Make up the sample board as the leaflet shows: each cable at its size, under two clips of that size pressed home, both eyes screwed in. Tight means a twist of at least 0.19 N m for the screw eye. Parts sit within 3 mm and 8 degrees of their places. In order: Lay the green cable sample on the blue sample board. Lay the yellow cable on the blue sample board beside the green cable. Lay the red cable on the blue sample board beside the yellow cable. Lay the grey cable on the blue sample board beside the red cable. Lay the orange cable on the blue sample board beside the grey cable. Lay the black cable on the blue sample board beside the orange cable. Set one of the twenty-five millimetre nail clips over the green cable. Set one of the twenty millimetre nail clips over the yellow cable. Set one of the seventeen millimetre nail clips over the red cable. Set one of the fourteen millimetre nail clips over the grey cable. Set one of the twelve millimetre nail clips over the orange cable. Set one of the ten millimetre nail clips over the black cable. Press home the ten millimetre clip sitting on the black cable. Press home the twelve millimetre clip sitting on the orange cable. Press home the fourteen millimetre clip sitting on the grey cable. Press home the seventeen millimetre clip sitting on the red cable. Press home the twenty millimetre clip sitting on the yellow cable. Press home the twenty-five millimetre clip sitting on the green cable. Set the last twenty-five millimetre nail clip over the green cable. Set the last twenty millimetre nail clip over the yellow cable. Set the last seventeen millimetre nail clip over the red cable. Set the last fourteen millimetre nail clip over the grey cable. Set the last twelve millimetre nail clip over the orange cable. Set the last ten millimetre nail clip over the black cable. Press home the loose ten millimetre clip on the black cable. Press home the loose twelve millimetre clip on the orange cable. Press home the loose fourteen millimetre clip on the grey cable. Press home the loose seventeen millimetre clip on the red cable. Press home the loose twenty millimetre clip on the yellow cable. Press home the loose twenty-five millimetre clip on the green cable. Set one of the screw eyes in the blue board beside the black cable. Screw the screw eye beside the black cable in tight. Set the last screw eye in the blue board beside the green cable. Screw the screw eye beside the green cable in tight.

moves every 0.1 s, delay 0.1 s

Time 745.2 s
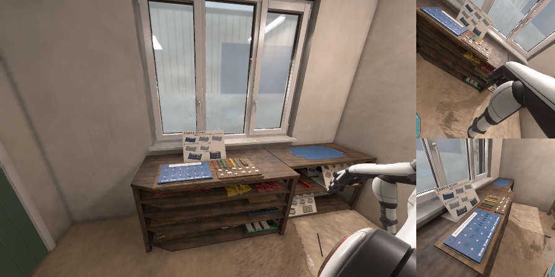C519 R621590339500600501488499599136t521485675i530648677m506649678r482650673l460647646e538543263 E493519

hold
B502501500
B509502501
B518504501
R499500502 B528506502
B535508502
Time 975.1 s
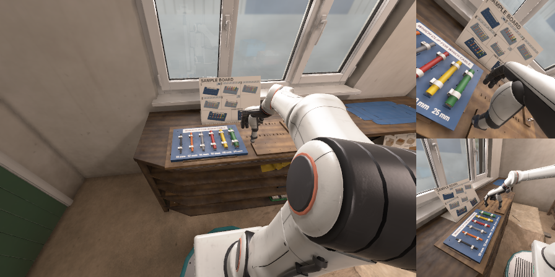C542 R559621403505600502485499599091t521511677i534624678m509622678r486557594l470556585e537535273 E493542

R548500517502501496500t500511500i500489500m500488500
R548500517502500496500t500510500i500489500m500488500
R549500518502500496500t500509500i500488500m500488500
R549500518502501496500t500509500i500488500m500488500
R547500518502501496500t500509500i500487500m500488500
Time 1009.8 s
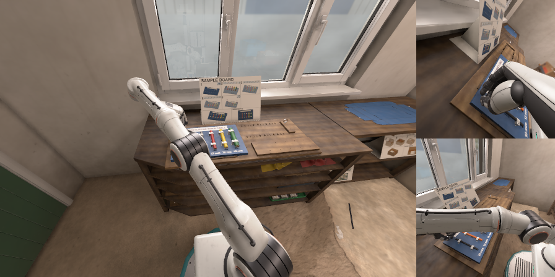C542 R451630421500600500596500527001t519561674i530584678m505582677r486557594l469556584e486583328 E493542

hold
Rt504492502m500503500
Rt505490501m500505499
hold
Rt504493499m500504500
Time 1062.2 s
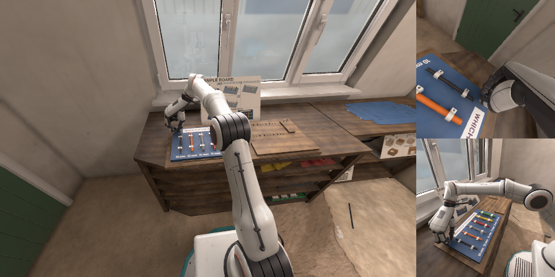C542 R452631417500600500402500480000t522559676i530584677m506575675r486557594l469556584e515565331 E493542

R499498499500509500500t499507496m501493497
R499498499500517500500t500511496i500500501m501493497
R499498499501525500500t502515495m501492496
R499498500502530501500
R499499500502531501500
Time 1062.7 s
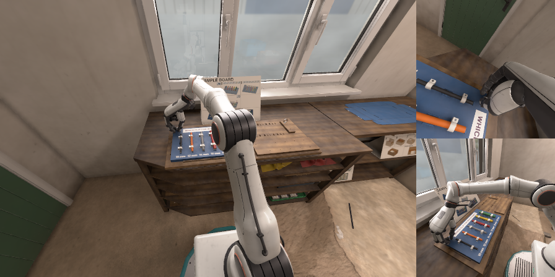C542 R451631417501600499401501510001t520557675i530585678m507574675r486557594l469556584e518555321 E493542

R499499500502530500500t501507500m499494497
R499498500501528500500t502507500m500491495
R499498500501526500500m500491495
R500499500502524499500t504514496
R500499500502522499500t505517494
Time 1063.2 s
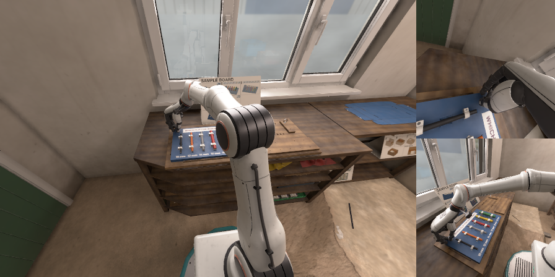C542 R450631418500600498420501560002t520557677i530584678m506575675r486557594l469556584e519546308 E493542

R501499501502521499500t504516494
R500499501502520500500
R500499500501519500500
R500499500501519499500
R501499501501519499500
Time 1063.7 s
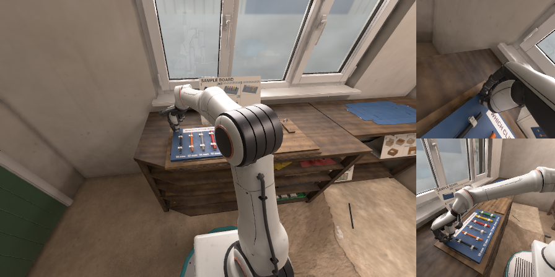C542 R450631419499600500449500586000t522560676i530584678m506575675r486557594l469556584e518544303 E493542

R501498501500519499500
R501499501500521499500
R501499501501522499500
R501498500501519499500t500501499m501494498
R501498501500515499500t501503498m501491496
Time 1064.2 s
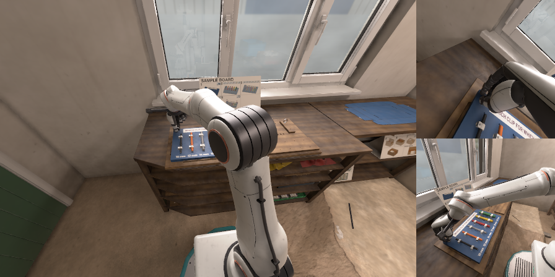C542 R450631419500600500484500599000t522560676i530584678m506576675r486557594l469556584e514544302 E493542

R502498500500509499500t501505497
Rt502509496m500491495
Rt503514494
R502499499500500500500t503518494
hold
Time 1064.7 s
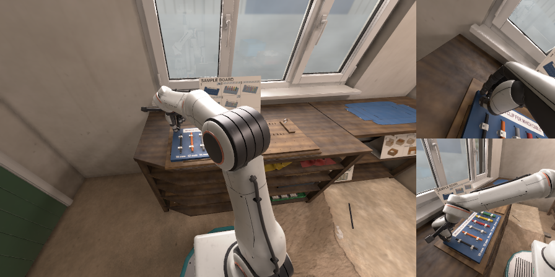C542 R450631419500600500495500600001t521558675i530584678m506577676r486557594l469556584e513545302 E493542

R502498499
Rt499492500m500505500
Rt501495499
Rt502496498m501505500
Rt500494499m501505500
Rt499495501m500506501
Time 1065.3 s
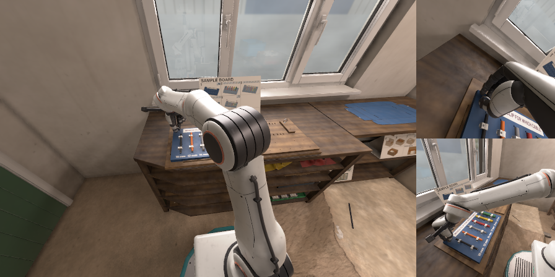C542 R450631420500600500495500600009t522553674i530584678m507583676r486557594l469556584e513545302 E493542

Rt498495503m499504502
Rt499497502
hold
hold
hold
R501499499500502500500
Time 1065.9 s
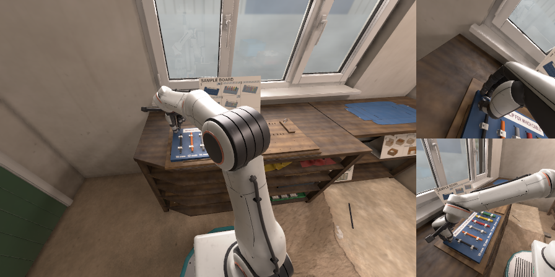C542 R450631419500600500495500600017t520547676i530584678m506587678r486557594l469556584e513545302 E493542

R501499500500503500500
R501499500500502500500
R501498499
hold
hold
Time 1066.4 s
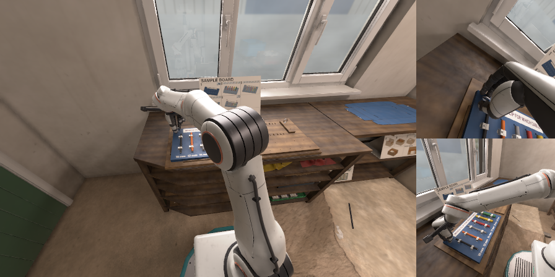C542 R450631420500600500498500600017t520547676i530584678m506587678r486557594l469556584e512545302 E493542

Rt501511500i500503500m500493501
Rt502517498m500487494
Rm500487494
Rt501509498m501487493
Rt502514495m501487493
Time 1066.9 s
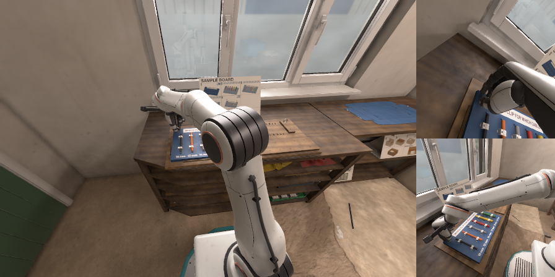C542 R450631420500600500498500600003t521558676i530587678m507578675r486557594l469556584e512545303 E493542

Rt504520493
Rt505524490
Rt506527488
Rt506530487
Rt507531486
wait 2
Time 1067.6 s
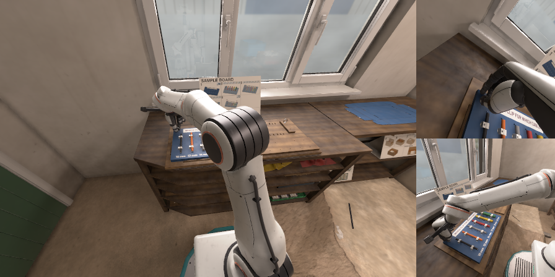C542 R450631419501600500497500600001t520561675i530587678m506579675r486557594l469556584e512545302 E493542

R501498502501505501500
R501498502501508501500
R501498502500508500500
R501498503500508500500
hold
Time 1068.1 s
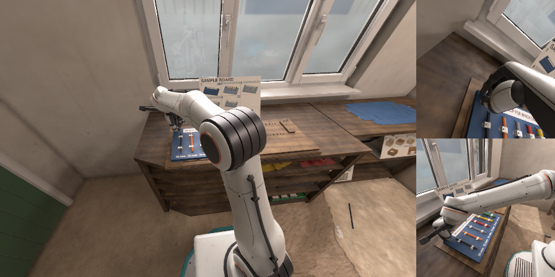C542 R450631419500600500507500600002t519561675i530587678m506581676r486557594l469556584e511546303 E493542

R502498502501503500500
hold
hold
Rt499486502m500507500
Rt500486501
Rt501487500m501507499
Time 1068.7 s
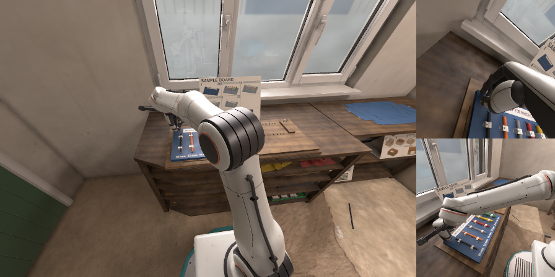C542 R450631420500600500509500600007t520557675i530587678m506582675r486557594l469556584e511546303 E493542

Rt499485500m501508500
Rt500493501m500503502
Rt499498501m499500503
Rt500503501
Rt500504500
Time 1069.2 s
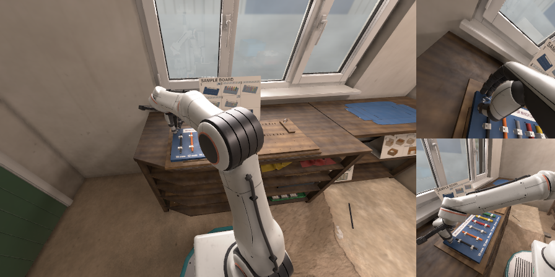C542 R450631420500600500510500600025t519542677i530587678m507590677r486557594l469556584e511546303 E493542

Rm499499500
hold
hold
R501491499
R501483499
R501476499
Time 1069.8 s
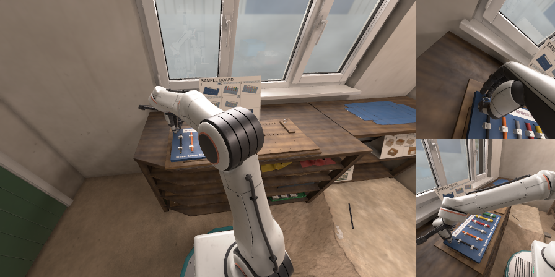C542 R450628420500600501510499600022t519545677i530587678m505588678r486557594l469556584e511546303 E493542

R501475499
R501478500
R501484500
R501491499
R501496499
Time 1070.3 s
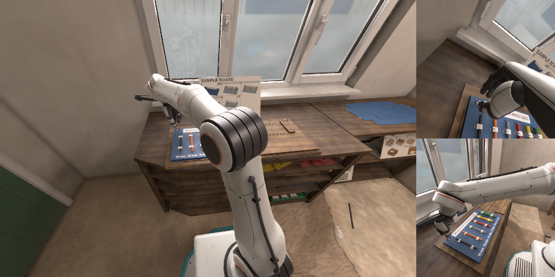C542 R450618420500600501510499600022t519545677i530587678m505588678r486557594l469556584e512545302 E493542

hold
hold
Rt502497500i504503499m503502500
Rt502491500i504509499m504508500
Rt502486500i503511500m503513500
Rt501483500i500514500m501514500
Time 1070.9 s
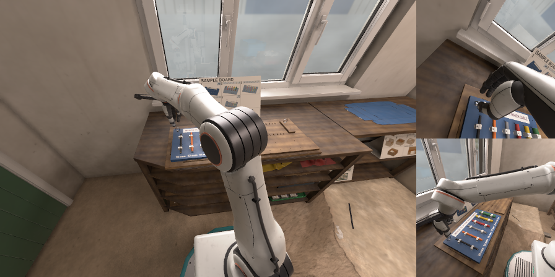C542 R450618420500600500510500600032t521540677i534593677m509593678r486557594l469556584e512545302 E493542

Rt500482500i500516500m500515500
Rt500482500i500518500m500516500
Rt500482500i500521500m500518500
Rt500483500i500520500m500519500
Rt500483500i500516500m500520500
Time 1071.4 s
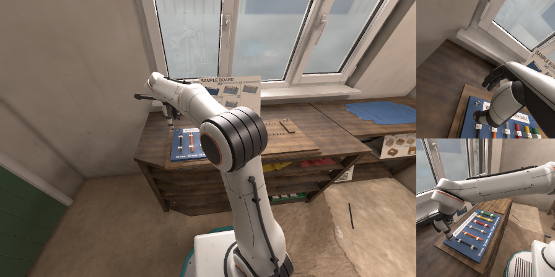C542 R450618420500600500510500600086t521513677i534620678m509619678r486557594l469556584e512545302 E493542

Rt500497501i500505501m500505501
R510498500t500513500i500488500m500488500
R522499502500499499500t500511500i500489500m500488500
R536499504500499499500t500508499i500491499m500489499
R547500505500498498500t500506500i500493500m500490500
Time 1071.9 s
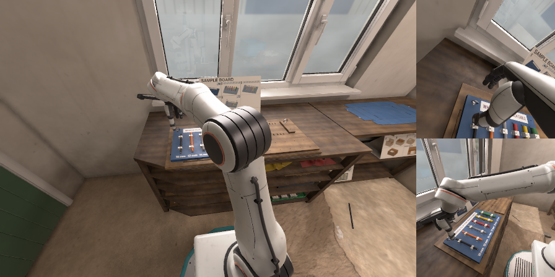C542 R456618421501600500509500600085t521514677i534620678m509619678r486557594l469556584e515544300 E493542

R553500506500498498500t500509500i500488500m500488500
R554500507500498498500t500510500i500488500m500488500
R554500507501498498500t500510500i500488500m500488500
R554499506501499498500t500510500i500488500m500488500
R554500506501499498500t500510500i500488500m500488500
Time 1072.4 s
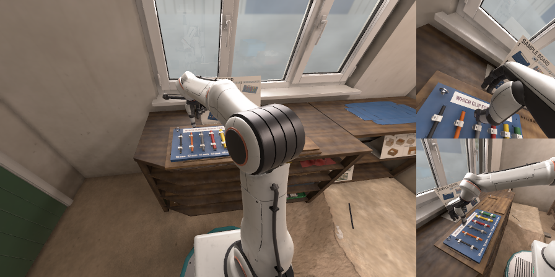C542 R485618425504600501505499600056t521526677i534604678m509602678r486557594l469556584e525540296 E493542

R554500506501498498500t500511500i500488500m500488500
R553500506500498498500t500511500i500488500m500494500
R554499506500498497500t500511500i500494500m500495500
R554500507t500503500i500499500m500499500
R554501507501499498500t501509497i499495498m500492498r500500498l501500499
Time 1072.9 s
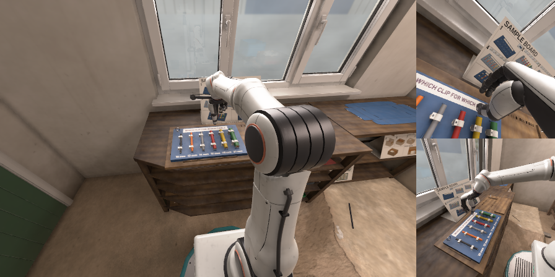C542 R514619430508600502501498600025t521542677i534588678m509589678r486557594l469556584e532539295 E493542

R553501506501498498500t500503500i500498500m500498500r500500499l501500500
R553500506501498497500t500508498i500496499m500497499
R554499507501498497500t501515496i499494498m499495497r500501496l500500497
R554500506501498498500t500500501i500501500m500501500r500500501l500500501
R553501506501499498500t500501500i500499500m500499500r499500500l500499500
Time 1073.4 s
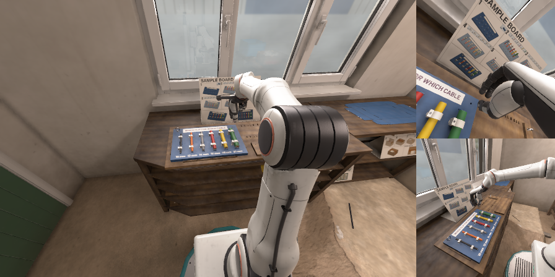C542 R544619435511599503496497600006t522555674i533582676m508582676r486558591l470556582e538540298 E493542

R554501507501499497500t499491503i501505502m501505503r500500502l500500502
R553500506501498497500m500502501r500500501
R554500506501498498500i500502501
R553500506501498498500
R552500506501499498500
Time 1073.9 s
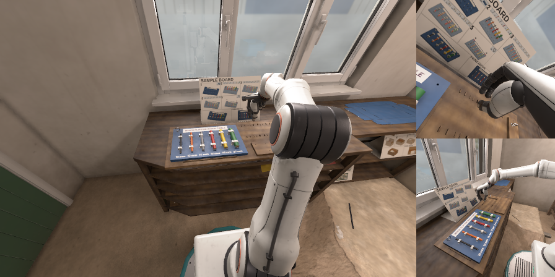C542 R574620439515599505493496600018t521547677i534586678m509586678r486557594l469556584e547544305 E493542

R553500507501499497500
R553501507501498497500
R553501506501498498500
R553500506501498498500
R552500507502498498500
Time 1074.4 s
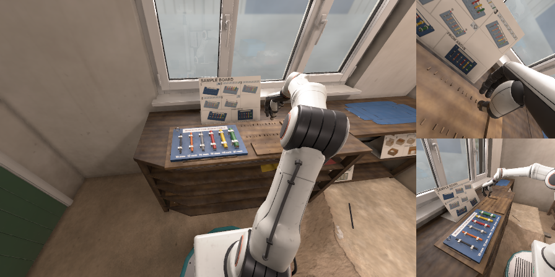C542 R604621444518598506489496599018t521547677i533586678m509586678r486557594l469556584e559552315 E493542

R551500507502499498500
R542503505501499498500
R527506502
R513505501
hold
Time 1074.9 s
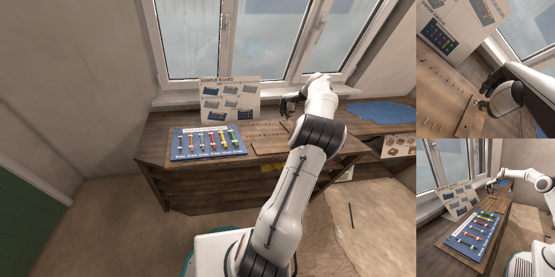C542 R625623447520598507486495599018t521547677i533586678m509586678r486557594l469556584e569561322 E493542

R499499499
hold
R499499499500500499500
hold
R499501499
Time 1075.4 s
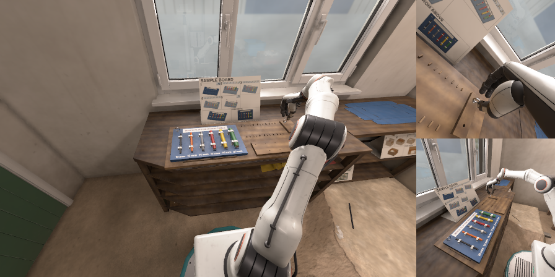C542 R626624447521597508486495599018t521547677i533586678m509586678r486557594l469556584e568561321 E493542

R500508499
R500514499
R500516499
R499513499
R499506499
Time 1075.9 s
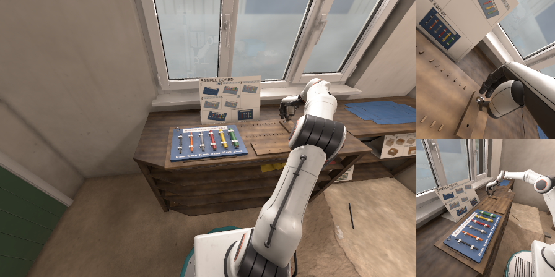C542 R626630447521597508486495599018t521547677i533586678m509586678r486557594l469556584e568561322 E493542

hold
hold
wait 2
R499499499
R498499499
hold
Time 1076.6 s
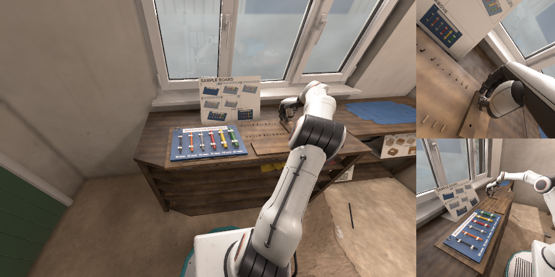C542 R626631447521597508486495599018t521547677i533586678m509586678r486557594l469556584e568561322 E493542

R499498499
hold
Rt500502500i500498500m500499500
Rt500506500i500494500m500496500
hold
Rt500505500i500494500m500495500
Rt500505500i500494500m500495500
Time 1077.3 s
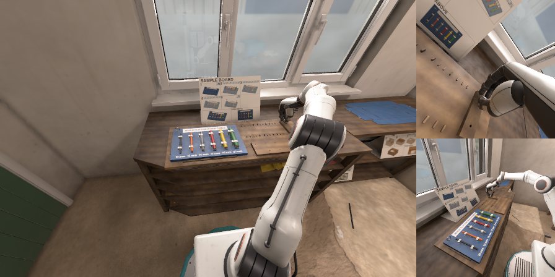C542 R626631447521597508486495599008t521552677i533581678m509582678r486557594l469556584e568561322 E493542

Rt500504500i500494500m500495500
Rt500505500i500495500m500495500
Rt500505500m500495500
Rt500502499i500497499m500500499
Rt500506498i499496498m500499499r500500498l501500498
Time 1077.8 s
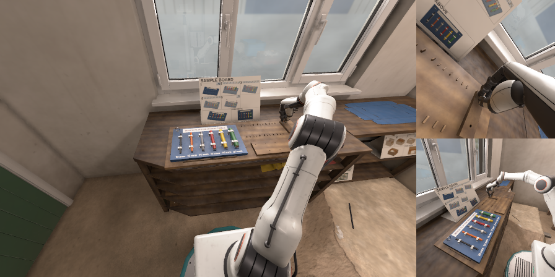C542 R625631447521597508486495599000t521556677i534575679m509576678r486557594l469556584e568561322 E493542

Rt501509496i498494497m500498498r500500496l501501496
Rm500496498r500500496
Rt501509497i499494498m500495498r500500496l501501496
Ri499493498r500500496l501501497
Rr500500496l501501497
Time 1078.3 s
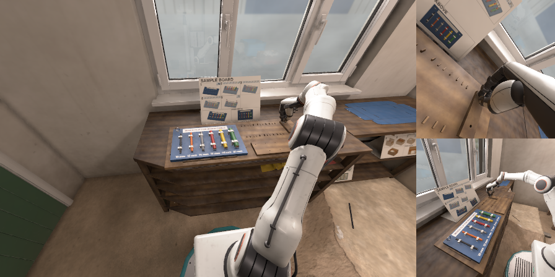C542 R625631447521597508486495599000t521559676i534575678m509576677r486557589l470557579e568561321 E493542

Rr500501496l500501497
R500495499
R500489498r500501496l500501497
R500481498
R499474498t502508497r499501497l500501497
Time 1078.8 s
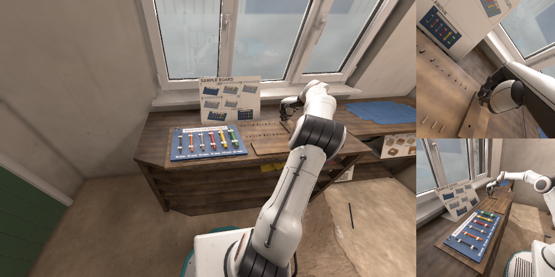C542 R626628447521597508486495599000t521558676i534574678m509576677r486558583l470559575e568561321 E493542

R488472498501500500500
R473473496t502508498r499502498
R459481493502500500500
R450492491502500500500
R446499490502499500500r500502499
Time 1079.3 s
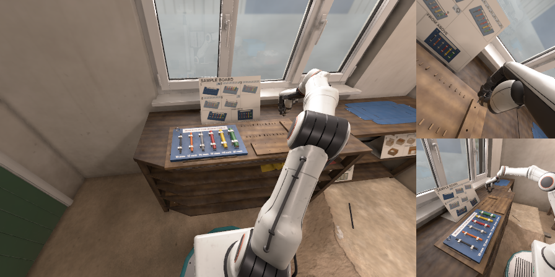C542 R613616445521597511486492599000t521558676i534574678m509575677r486560580l469559573e559551313 E493542

R445499490502499501500
R447498490502500501500
R446499490502500501500
R447499490502499501500
R446499490502499501500
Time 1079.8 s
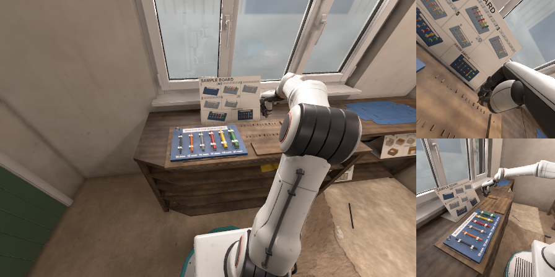C542 R583616440521597516486487598000t521558676i534574678m509575677r486561580l469559573e546541300 E493542

R446499491502500501500
R446499491502500501500
R447499490502499501500
R447499490502499501500
R450503491502500502500
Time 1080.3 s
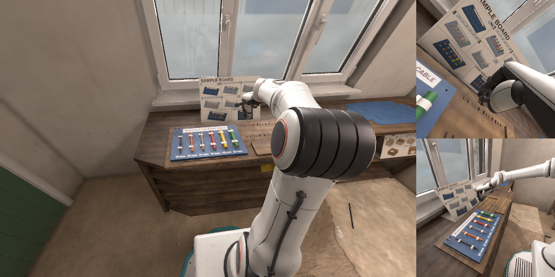C542 R553616435520596520485482597000t521558676i534574678m509575677r486561580l469559573e538537289 E493542

R453507492502500502500
R467513494
R484519496
R497516498500500501500t503508497i498493497
R500507499
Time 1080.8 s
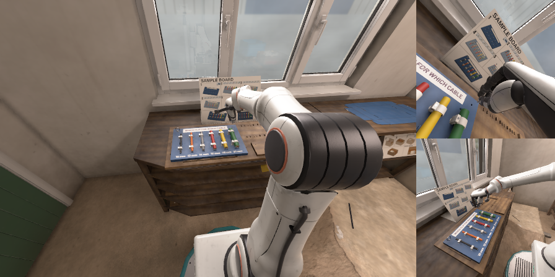C542 R536623432519596523486480597000t521558676i534574678m509575677r486561580l469559573e536537287 E493542

hold
hold
hold
hold
R501499500
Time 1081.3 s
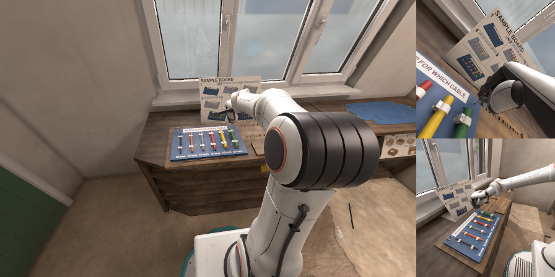C542 R536624432518596523486480597000t522558676i534573678m509575677r486561580l469559573e535537287 E493542

hold
R501500499
R501499499
hold
hold
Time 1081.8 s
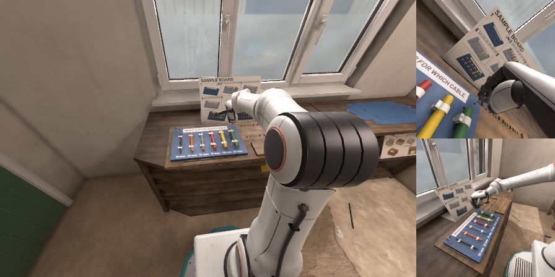C542 R536624432518596523486480597000t522558676i534573678m509575677r486561580l469559573e536537287 E493542

R501503498503500500500
R502507497505500500500
R502506498504500500500
R501503499
R500502499
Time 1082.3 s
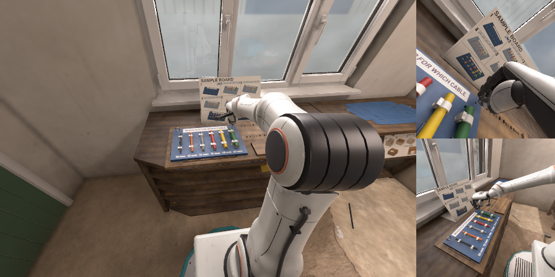C542 R537626432518594528486475596000t522558676i534573678m509575677r486561580l469559573e536537286 E493542

R500503499
R500502499
R500502499
R500502499
hold
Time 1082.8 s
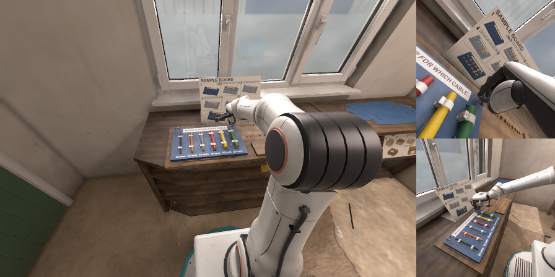C542 R537628432518594528486475596000t522558676i534573678m509575677r486561580l469559573e536537287 E493542

hold
Rt503506499i499495499m499498499
Rt501502500i499498500m500499500
Rt500499500i500501500m500501500
Rt500499500
Rt500498500i500503500m500502500
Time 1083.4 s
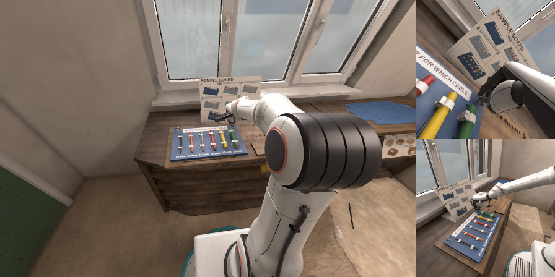C542 R537628432518594528486475596000t522557676i534575678m509576678r486561580l469559573e536537287 E493542

Rt500497500i500502500m500503500
Rt500493500i500507500m500506500r500499502l500499502
Rt500490500i500508499m500506500r500500505l500500504
Rt500491500m500505500r500497508l501497507
Rt500497500i500504500r500499505l500499504
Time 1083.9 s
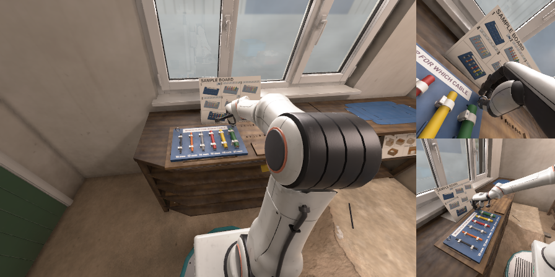C542 R537628432518594527486475596014t521548676i534583678m509583677r486560584l469558577e536537287 E493542

Rr500496506l501497506
R500499500498501502500r500497505l501498504
R500499500496503504500r500498505l501498504
R500499501494505505500r500500503l501500503
R500499501492506506500r500501502
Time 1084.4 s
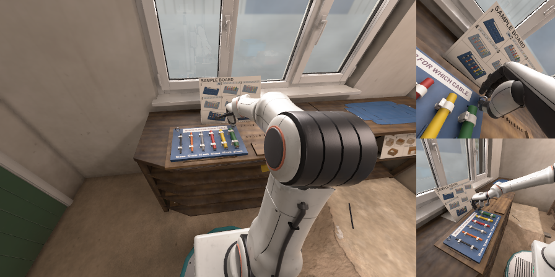C542 R536629432514597521491480598015t521548676i534585678m509584677r486556592l470555583e536537289 E493542

R499498501492506507500
R499498501492506506500
R500498501492506506500
R500499500492506506500
R500499500494505505500
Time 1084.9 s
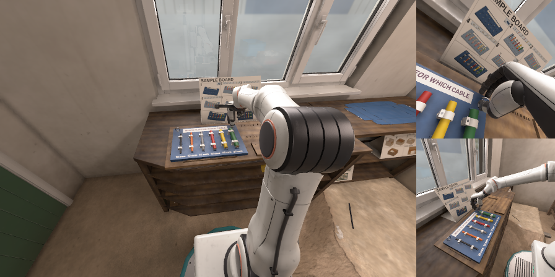C542 R535629432504600504504496600015t521548676i534585678m509584677r486557593l470555585e536539296 E493542

R500499500496504504500
R501499500498502502500
hold
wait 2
Rt501509499i498499500m498492497
hold
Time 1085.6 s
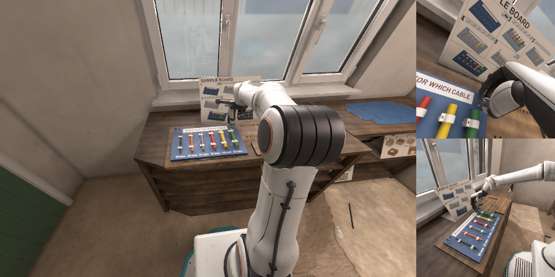C542 R535629432500600500508500600015t521548676i534585678m509584677r486557593l470555585e536540298 E493542

Rt501510499i498499500m498493497
R500499499t501509499i498500500m499493498
Rt500510499m499493498
Rt500512498i498500500
Rt501516496m499492496
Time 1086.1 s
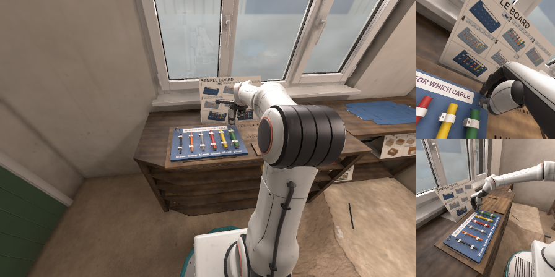C542 R535628432500600500507500600006t521554677i531584678m506578676r486557593l470555585e536540298 E493542

Rt502520494m500491495
Rm500491495
hold
hold
R501498501500509500500
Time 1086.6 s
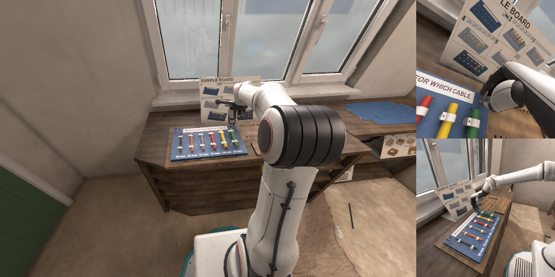C542 R535629432500600500507500600000t521561676i530584678m505576675r486557593l470555585e536540298 E493542

R502498501500518500500
R502499502501521499500
R502498502501522499500
R502498501500523499500
R502499502500527499500
